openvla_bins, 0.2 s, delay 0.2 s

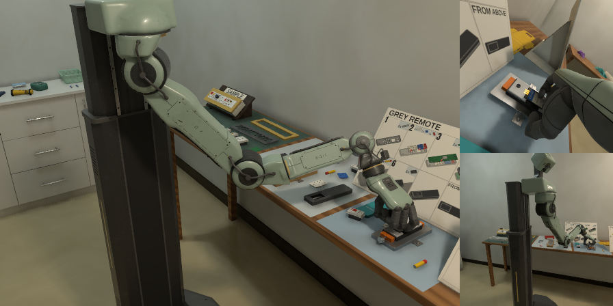R 479 217 1243, 6 92 39, 53 30 -79, 23, tips 22 27 129, 23 84 127, 8 52 89, -13 48 80. Base. Camera 737, -3 -92 -40

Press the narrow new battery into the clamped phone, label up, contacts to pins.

128 124 126 128 128 128 92 126 124 135 125 137 134 128 128 128 128 128 128 128 128 128
